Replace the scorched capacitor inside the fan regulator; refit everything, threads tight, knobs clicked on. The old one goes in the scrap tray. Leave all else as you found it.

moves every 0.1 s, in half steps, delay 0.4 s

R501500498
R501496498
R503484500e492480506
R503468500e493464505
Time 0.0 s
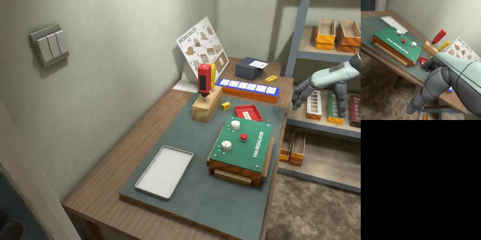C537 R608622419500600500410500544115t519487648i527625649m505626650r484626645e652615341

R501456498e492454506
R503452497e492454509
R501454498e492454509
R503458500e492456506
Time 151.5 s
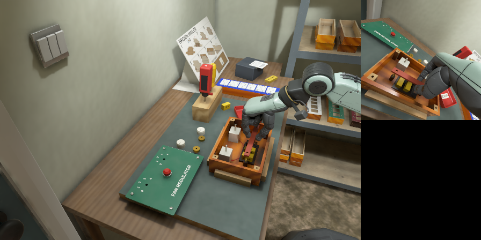C537 R552635407494600503413493548005t519537648i522568650m508553580r486550571e663600366

hold
hold
R469500515500502500500
R434500531
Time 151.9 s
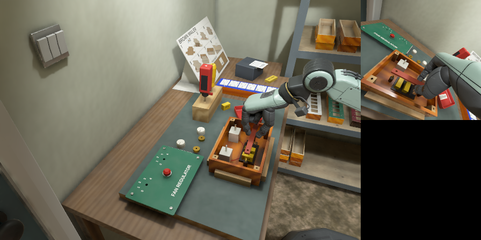C537 R552633407494600503413494548005t519537648i522568650m508553580r486551572e662600366

R414500540499502502500t500505499i501495498m500500501
R411502540499502502500t500506499i501494498m499500500r500500499
R432510531t501507499i501493498m500500499r500500498
R459520520t501508498m500500497
R484524510500502503500t501509498i501491497r500501498
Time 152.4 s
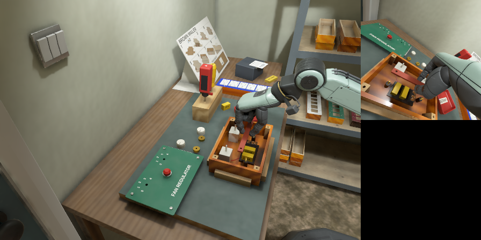C537 R545633410494600503413494549005t519537648i522568650m508553580r486551572e655601369

R496522502t502510497i502490496m500501497r500501498
R500514500t501508498i501492497
Rt501505499i501495499
Rt501504499i501496499m500499502r500499501
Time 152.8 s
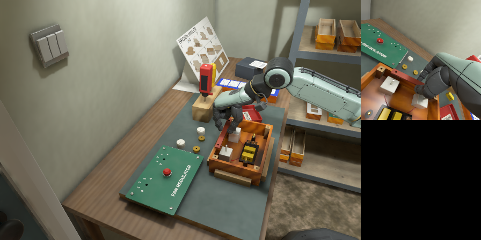C537 R530636417494600502414494550004t519537648i522568650m508553579r486551570e640600374

Rm500499503r500499502
Rm500499503r500499503
Rt500503499i500497499r500500501
Rt500501500i500499500m500500499r500500499
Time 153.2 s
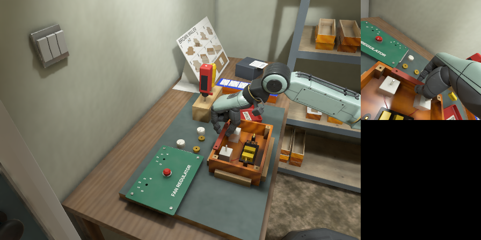C537 R529639417493600502414493551005t519537648i522568650m508554576r486552568e640600374

Rt500499500i500501500
hold
Rt500499500i500501500m500500499
Rt500499500i500501500
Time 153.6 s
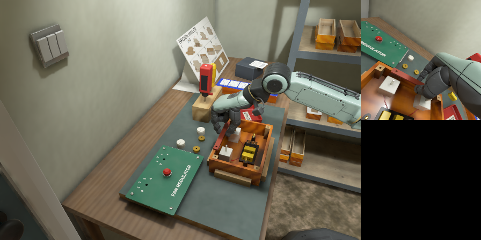C537 R530639417493600502414493551005t519537648i522568650m508553579r486550571e641600374

Rt500497500i499503500
Rt501494500i499508500m500500502r500499503
Rt501491500i498513500m500499506r500499506
Rt500492500i498512500m500499505r500499507
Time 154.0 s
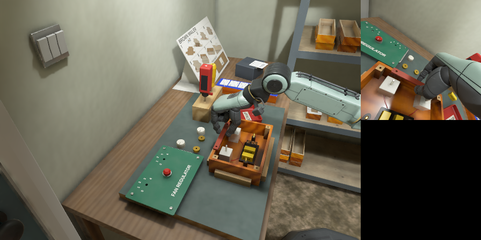C537 R530639417493600502414493551007t519535648i522569650m508553578r486550569e641600374

Rt500496500m500500503r500499506
Rm500500503r500499504
Rt501501500r500499503
Rt501502500m500500503r500500502
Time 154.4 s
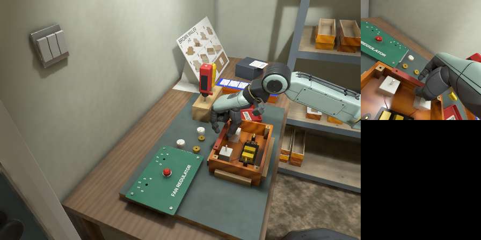C537 R530639417493600502414493551016t519529648i521577650m508553580r486549572e641600374

Rt500502500m500500503
hold
R500494500m500500503
R501472498
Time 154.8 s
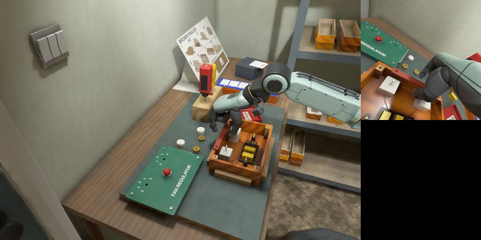C537 R530639417493600502414493551023t519526648i520584650m508552585r486548579e641600374

R508454496501498498500
R533464489506496490500
R561484481511496481500
R583496471515494476500
R591506467516492472500
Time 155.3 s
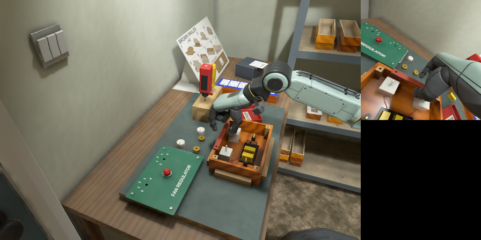C537 R530637417493600502414493551022t519527648i520584650m508552589r486548580e640600374

R573530476512494476500
R544550485507496485500
R519556493504498493500
R506550500
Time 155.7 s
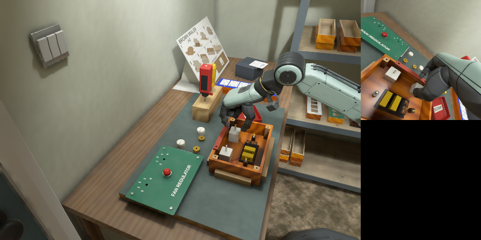C537 R542631414505599510412499547022t519527648i520584650m508552589r486548580e646601372

R502544501
R501536498
R501520498
R501508498
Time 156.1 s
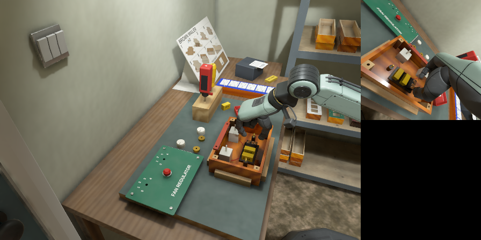C537 R554640410516597517411507545022t519527648i520584650m508552589r486548580e655601369

hold
Rt501499501
Ri500496500
Rt501499500i501493499
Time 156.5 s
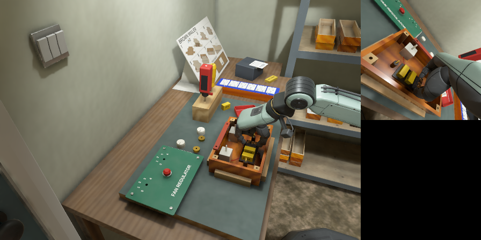C537 R554647410516597517411507545020t519529648i520584650m508552589r486548580e656601369

Ri501493500
Rt501504499i501496499
Rt501511498i501491498m500500498r500500498
Rt502517497i502486496m500500496r500500496
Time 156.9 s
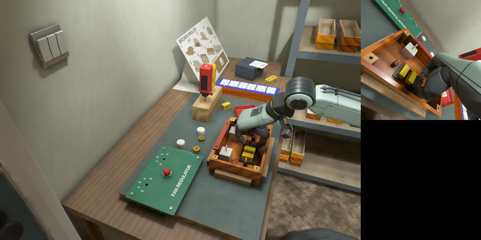C537 R554648410517597517411507545020t519528649i520583650m508552589r486548580e656601369

R500498500t502518496i502483495
R500486500m500500496r500500496
R500468500m500500496r500500497
R500444500m500500496r500500497
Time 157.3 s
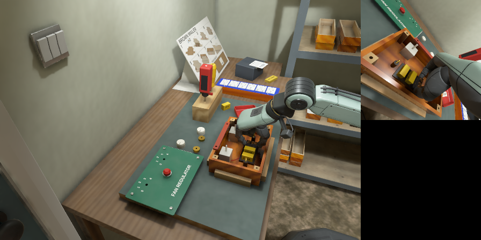C537 R554648410516597517411507545017t519530648i520580650m508552588r486548579e656601369

R502430507m500500496r500501497
R508442541
R512464576m500500496r500501497
R516484595
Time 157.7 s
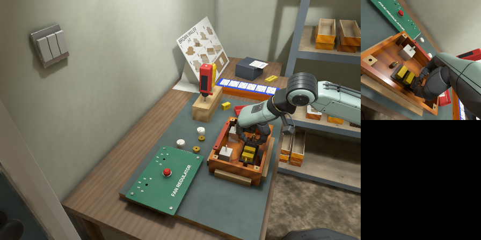C537 R554643410516597517411507545017t519530649i520580650m508552583r486549574e656601369

R520496603m500501497r500501497
R520500603
R518498602
R520498601m500501499r500501499
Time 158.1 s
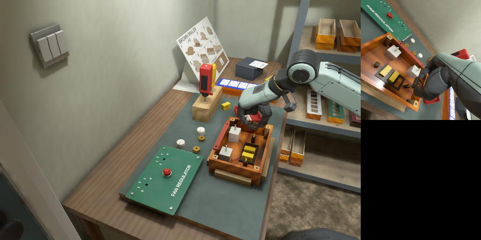C537 R556632421516597517411507544017t519530649i520580650m509552578r486550570e651601370

R519500595
R515500578
R510500559
R505500531
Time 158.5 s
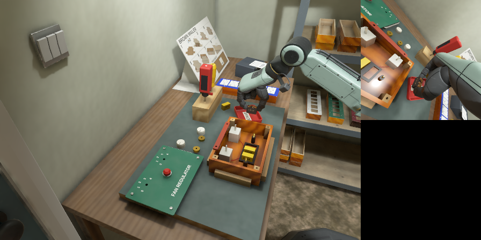C537 R560632444516597517411507544017t519530649i520580650m509553576r486551568e645601374

hold
hold
hold
hold
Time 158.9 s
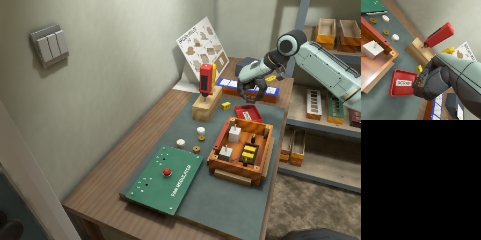C537 R563632460516597517411507545018t519530649i520580650m508554575r486551567e640600381

hold
R492526494
R486552488
R491562489
R494558495
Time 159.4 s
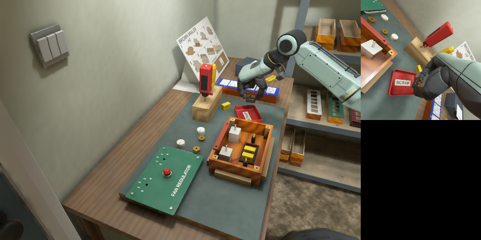C537 R563632460516597517411507545018t519530649i520580650m508554575r486551567e639600382

R497546497
R501532498
R501516498
hold
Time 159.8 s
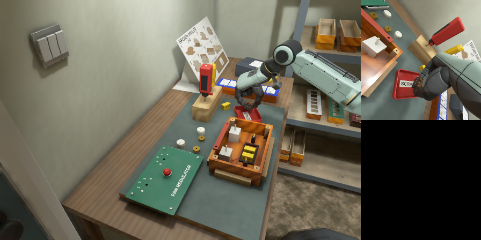C537 R561641459517597517411507545018t519530649i520580650m508554575r486551567e641600380

hold
hold
Rt500509498i501491498
Rt501500500i500499500
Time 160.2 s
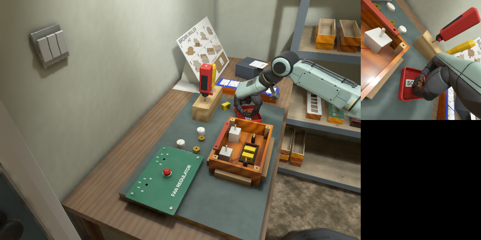C537 R561649458516597517411507545018t519530649i520580650m508554575r486551567e641600379

Rt500499500i500501500
hold
Rt500499500i500501500
hold
Rt500496500i500504500
hold
